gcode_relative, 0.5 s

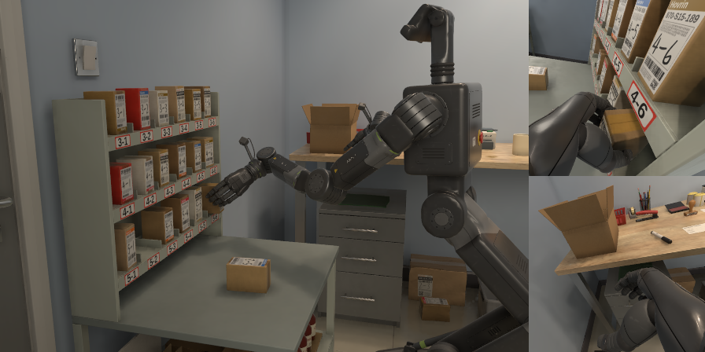R 450 -421 961, 77 0 -64, 0 -100 0, 75, tips 15 2 124, 21 92 125, 4 92 125, -13 92 122, -27 90 109. L 677 229 866, 76 25 -60, 30 -95 -1, 45, tips 15 -15 125, 20 -75 125, 4 -75 125, -13 -75 121, -27 -72 110. Base. Camera -278 1477 1237, 51 -84 -19, -86 -52 -1

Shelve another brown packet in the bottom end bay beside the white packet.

T1 G91 G1 X0.0 Y0.0 Z0.0 A0.0 B0.0 C0.0 S75.5
T2 G91 G1 X21.4 Y5.4 Z-8.1 A0.0 B0.0 C0.0 S29.9
